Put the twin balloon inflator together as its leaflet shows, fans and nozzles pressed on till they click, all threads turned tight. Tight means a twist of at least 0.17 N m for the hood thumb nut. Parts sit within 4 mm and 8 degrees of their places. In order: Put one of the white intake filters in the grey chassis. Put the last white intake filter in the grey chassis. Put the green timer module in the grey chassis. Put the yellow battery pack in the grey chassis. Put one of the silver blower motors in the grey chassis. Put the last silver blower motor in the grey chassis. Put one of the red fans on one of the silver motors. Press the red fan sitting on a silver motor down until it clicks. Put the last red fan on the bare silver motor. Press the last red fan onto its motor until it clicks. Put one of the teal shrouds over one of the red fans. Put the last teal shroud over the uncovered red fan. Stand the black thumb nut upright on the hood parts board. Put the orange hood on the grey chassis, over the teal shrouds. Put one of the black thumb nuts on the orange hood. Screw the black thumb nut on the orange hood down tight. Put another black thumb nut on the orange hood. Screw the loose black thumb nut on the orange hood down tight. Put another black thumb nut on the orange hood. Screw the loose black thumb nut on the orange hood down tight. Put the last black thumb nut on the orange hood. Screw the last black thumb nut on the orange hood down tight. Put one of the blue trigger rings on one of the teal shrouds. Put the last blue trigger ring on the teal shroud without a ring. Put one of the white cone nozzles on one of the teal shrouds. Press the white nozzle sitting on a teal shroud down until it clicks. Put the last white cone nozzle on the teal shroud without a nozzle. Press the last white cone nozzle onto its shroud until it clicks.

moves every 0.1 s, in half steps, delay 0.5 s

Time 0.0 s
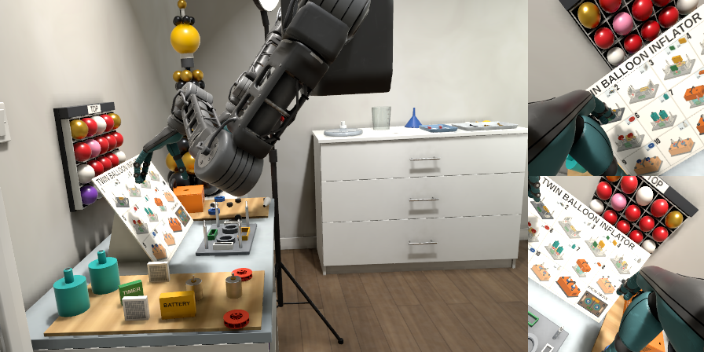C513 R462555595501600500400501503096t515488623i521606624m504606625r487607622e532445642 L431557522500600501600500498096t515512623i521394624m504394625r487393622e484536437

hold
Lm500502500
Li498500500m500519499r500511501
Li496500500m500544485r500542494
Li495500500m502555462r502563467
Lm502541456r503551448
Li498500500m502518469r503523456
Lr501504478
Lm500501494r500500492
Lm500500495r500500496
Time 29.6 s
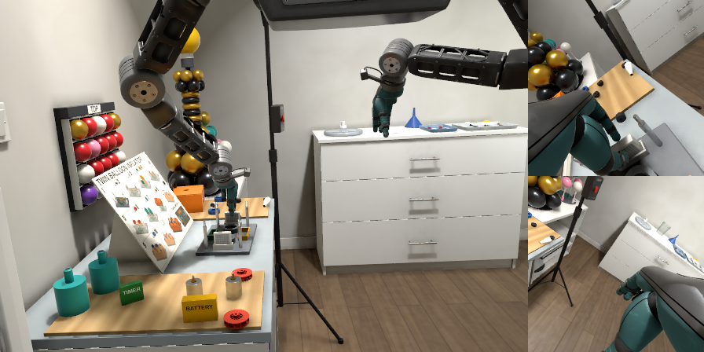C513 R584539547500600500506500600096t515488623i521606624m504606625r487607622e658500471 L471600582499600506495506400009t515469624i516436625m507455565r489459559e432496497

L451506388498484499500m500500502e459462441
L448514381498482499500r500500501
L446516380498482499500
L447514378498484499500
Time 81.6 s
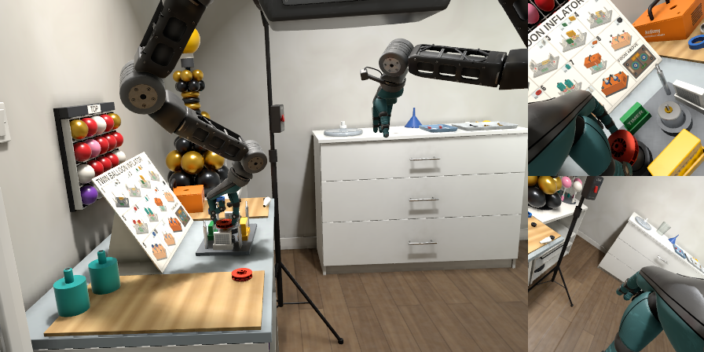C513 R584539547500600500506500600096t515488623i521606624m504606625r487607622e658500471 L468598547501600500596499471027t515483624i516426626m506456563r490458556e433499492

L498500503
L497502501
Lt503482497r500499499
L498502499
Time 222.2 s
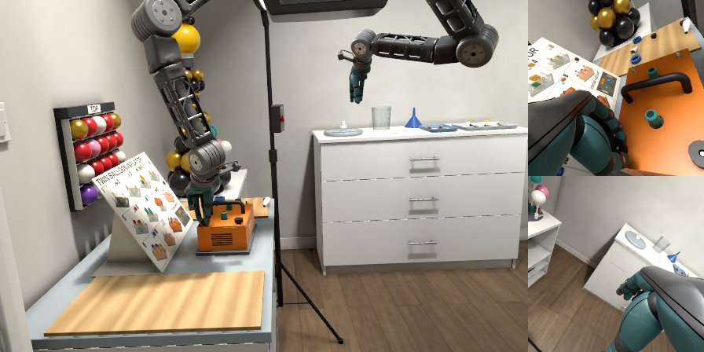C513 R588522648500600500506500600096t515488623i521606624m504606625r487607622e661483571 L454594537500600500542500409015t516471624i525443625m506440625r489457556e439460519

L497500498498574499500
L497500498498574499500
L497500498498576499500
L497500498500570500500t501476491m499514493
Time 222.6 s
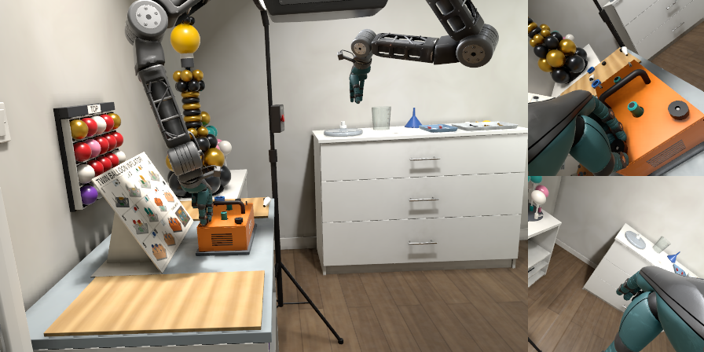C513 R588522648500600500506500600096t515488623i521606624m504606625r487607622e661483571 L455594537499600500487500401015t515471624i525443625m506440625r489457556e429461530

L496500500500544500500
L496500500
hold
hold
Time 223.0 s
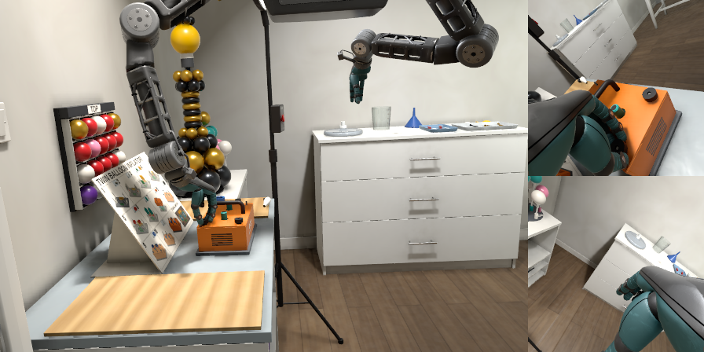C513 R588522648500600500506500600096t515488623i521606624m504606625r487607622e661483571 L455594537500600500437500422015t515471624i525443625m506440625r489457556e422461540

L498500499500500500500
hold
hold
hold
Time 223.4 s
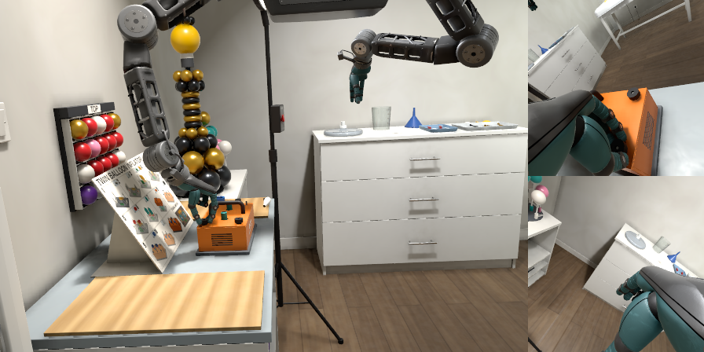C513 R588522648500600500506500600096t515488623i521606624m504606625r487607622e661483571 L455594536500600500419500441015t515471624i525443625m506440625r489457556e419461547

Lt501485496i498508497m499509496
L497498501t500497500i500501500m500502500
Lt500502500i500498500m500498500
Lt500503500i500496500m500496500
Lt500507499i500490499m500492499r500501502
Lt500506500i500489499m500492499r500501505
Lt500501501i499492500m500495500r501503506
Li498498500r501502506
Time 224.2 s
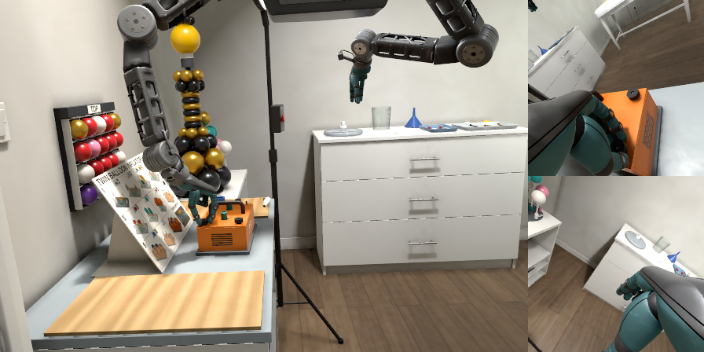C513 R588522648500600500506500600096t515488623i521606624m504606625r487607622e661483571 L455594536500600501419501442016t515472624i525442625m506440625r489457556e419461547

L501500503500482500500t500497500r501501505
L502502504500438500500m500501500r500500504
L502502501500400500500
L501500498499386502500
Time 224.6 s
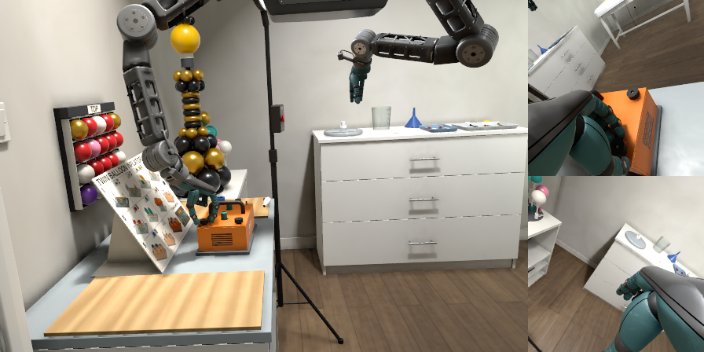C513 R587522648500600500506500600096t515488623i521606624m504606625r487607622e661483571 L455593536500600500419500442030t515478624i525433625m506432625r489458558e419460547

L496500502501384503500e547500423
L496500502501384503500
L498500499502382501500
L499500502501382503500
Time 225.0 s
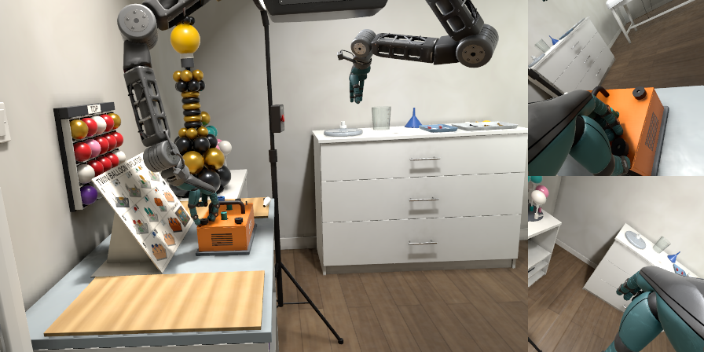C513 R587522648500600500506500600096t515488623i521606624m504606625r487607622e661483571 L455594537500600500432500427030t515476624i524431625m506430625r490460565e421461544

L499500502501384503500
L497500501501384503500
L497500501501382503500
L498500499499384502500e559510467
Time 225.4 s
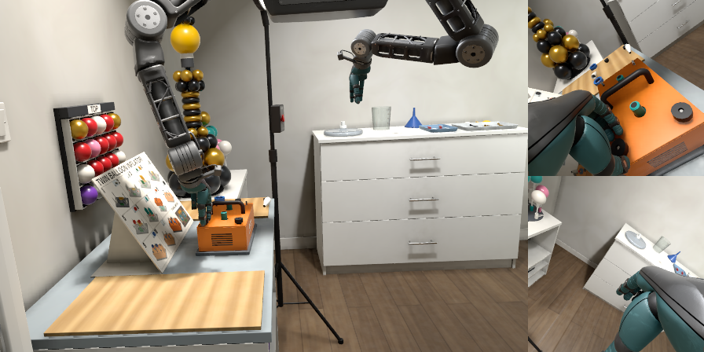C513 R588522648500600500506500600096t515488623i521606624m504606625r487607622e661483571 L454594537500600499509499400030t515475624i523431625m506431625r490460566e430461529

L500500500500384500500
L497500501501384503500e557518482
L499500497499384502500t500496500i500504500m500505500
L501500498499386502500e555524492
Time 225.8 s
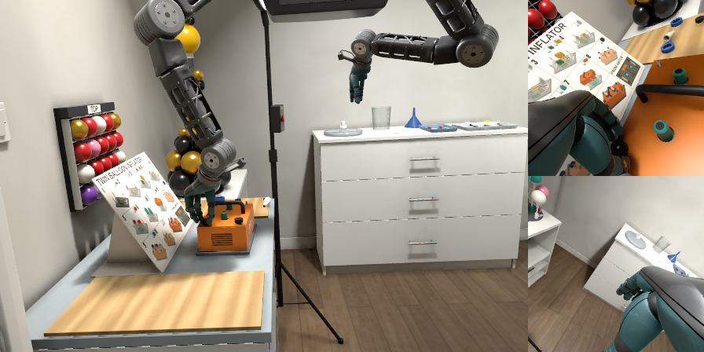C513 R588522648500600500506500600096t515488623i521606624m504606625r487607622e661483571 L454594537500600500581500442030t515475624i523431625m506431625r490460566e442462517

L500500500500404500500t500501500m500505500
L500500500500446500500i500504500m500505500
Lm500505500
Li500504500m500505500
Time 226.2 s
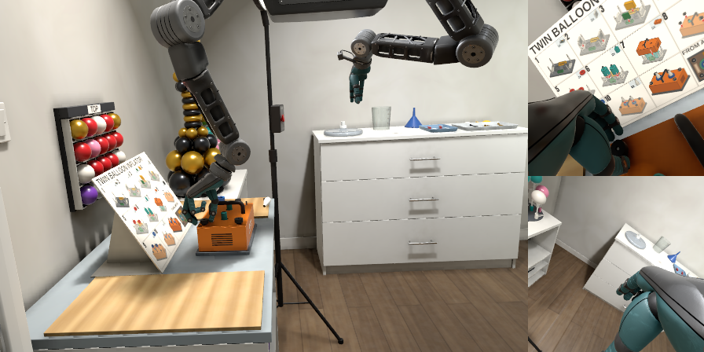C513 R588522648500600500506500600096t515488623i521606624m504606625r487607622e661483571 L453594536500600500597500524030t515476624i523431625m506431625r490460566e454465511

Li500504500m500501500
Li500504500m500500499
Li500504500
Li500504500
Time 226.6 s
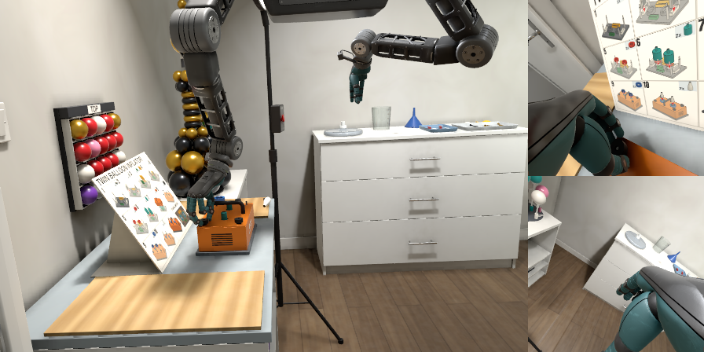C513 R587522648500600500506500600096t515488623i521606624m504606625r487607622e661483571 L453593536500600500562500578024t515475624i523435625m506437625r490460566e464468510

Lt500497500i500500499
Lt501493499i499502499m500503499r500500499
L501500503500504500500t501487497i499504498m500506498r500500497
L501500503500530500500t502481494i498509497m500510496e509494494
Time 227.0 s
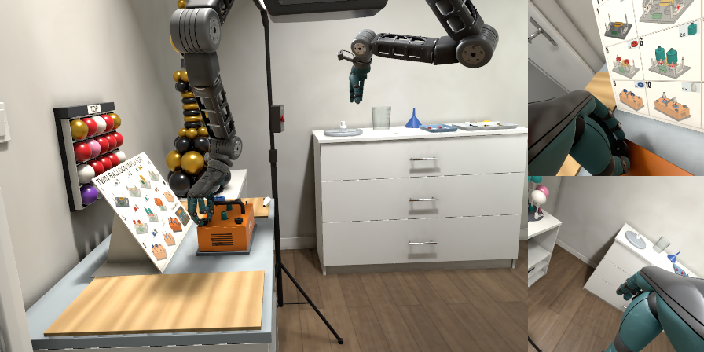C513 R587522648500600500506500600096t515488623i521606624m504606625r487607622e661483571 L453593536500600500562500579022t515476624i524440625m506439626r490460566e464469510

L499500502500560500500t502479493i498511496m499511495r500500497
L500500500500574500500t502479494i498511496m499513495r500500497
L499498502500574500500t499479494i498512496m499512495
L501498503500574500500t498478493r500500497
L501500503501576498500r500499497e458484506
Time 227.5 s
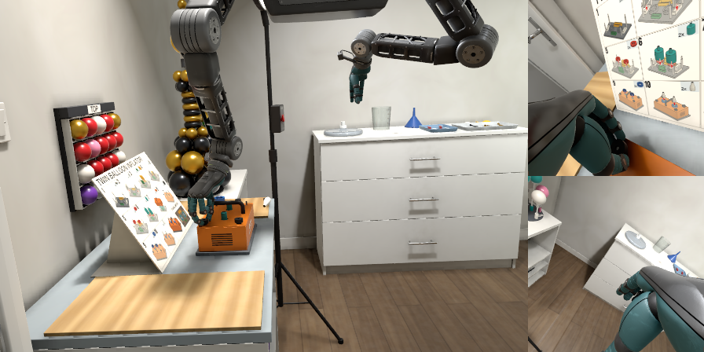C513 R588522648500600500506500600096t515488623i521606624m504606625r487607622e661483571 L453593536500600500563500578018t515473624i523441625m506439625r490460565e464469510

L500500500501576498500t496477492i498514495m500511495
L502500501500572500500r500499498e449490520
L502500501500554500500t493477491r500499498
L502500501500536500500i498515494
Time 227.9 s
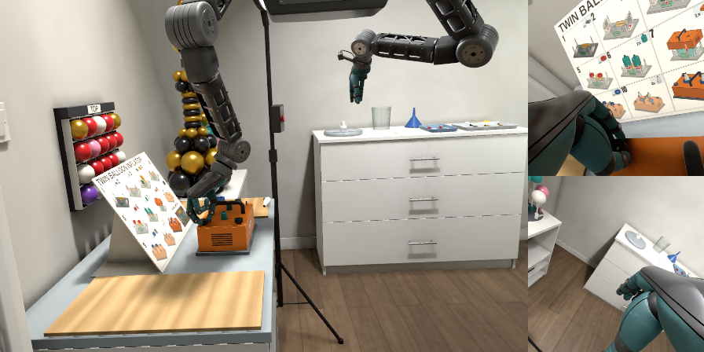C513 R588522648500600500506500600096t515488623i521606624m504606625r487607622e661483571 L453594536500600500592500540014t519471624i523442625m505441625r490460561e461465509

L501500498500526500500
L501500498500526500500t490479492i498512495r500499499
L499500497500526500500
L499500497498526499500t488479492
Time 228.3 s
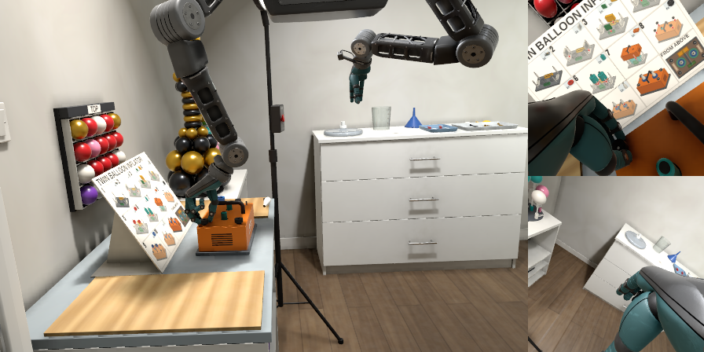C513 R587522648500600500506500600096t515488623i521606624m504606625r487607622e661483571 L453594537500600500599500486013t521470624i523441626m505442624r490459558e452463511

L499500497499526497500
L499500497501526498500t486479492
L499500497500526500500
L500500500500496500500
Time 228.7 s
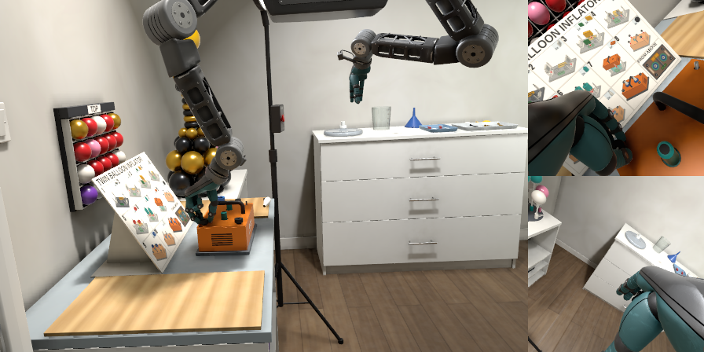C513 R587522648500600500506500600096t515488623i521606624m504606625r487607622e661483571 L454594537499600500593501464012t522469623i523443625m505442625r490458556e448462513

hold
L499500497500492500500t485479491i498510496
hold
hold
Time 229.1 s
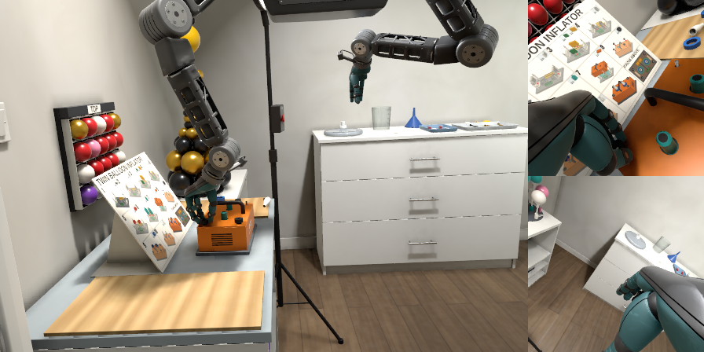C513 R588522648500600500506500600096t515488623i521606624m504606625r487607622e661483571 L454594537500600500585500447012t522469623i523443625m505442625r490457556e445461515

Lt493485495i499507497m501509496
Lt497496499i500502499m500503499
Lt500501500i500499500m500499500
Lt499503500i500497500m500496500
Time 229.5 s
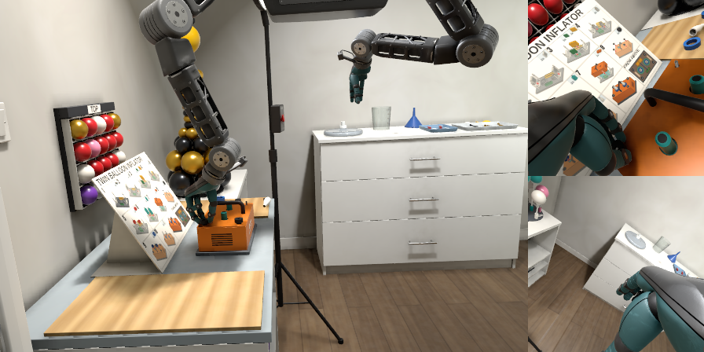C513 R588522648500600500506500600096t515488623i521606624m504606625r487607622e661483571 L454594537500600500586500450012t521469624i523444625m505441625r490457556e445462514

Lt498505500i500494500m500493500r500500501
Lt495509500i500487500m501489500r500502505
Lt493509500i500487500r500501505
Lt495502500i500493500m501496500r500501505
Li500499500r500501505
Lr500501505
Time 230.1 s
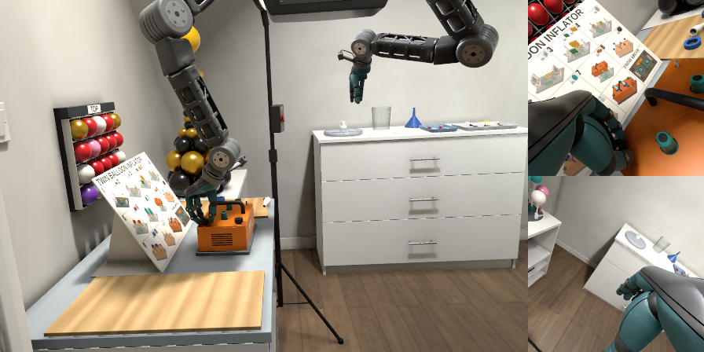C513 R588522648500600500506500600096t515488623i521606624m504606625r487607622e661483571 L454594537500600500586500450017t522472624i524441625m505438625r490457556e445461514

L500494500
L500482500
L500466500
L499442502e462456500
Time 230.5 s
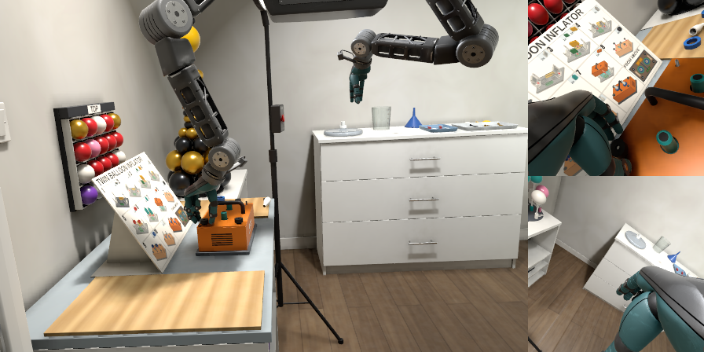C513 R588522648500600500506500600096t515488623i521606624m504606625r487607622e661483571 L454594537500600500586500449035t515479624i524428625m506429625r490459561e445461514

L500426504e431454527
L503426514e422464548
L511440528e434480555
L524470556e455512559
